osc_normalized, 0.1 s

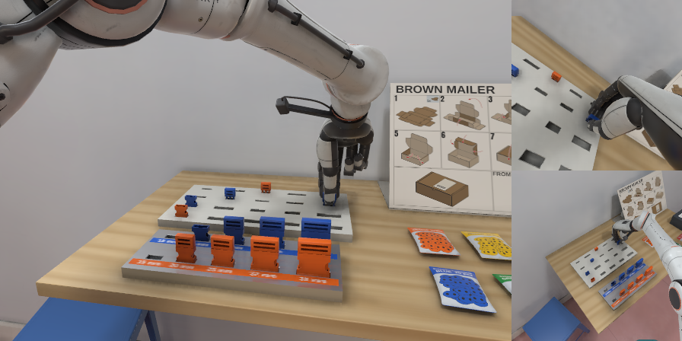R 729 -428 46, 4 0 -100, 99 -12 4, 8, tips 22 50 177, 34 80 178, 9 79 179, -14 57 94, -31 55 84. Base. Camera 3 -318 318, 95 7 -30, 7 -100 -1

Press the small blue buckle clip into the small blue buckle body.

[0.000, 0.000, 0.000, 0.000, 0.000, 0.000, 1.00, 0.003, 0.033, -0.012, -0.002, 0.006, -0.002, -0.003, -0.014, -0.002, 0.000, 0.000, -0.017, 0.000, -0.001, -0.006, 0.000, 0.000, 0.000]
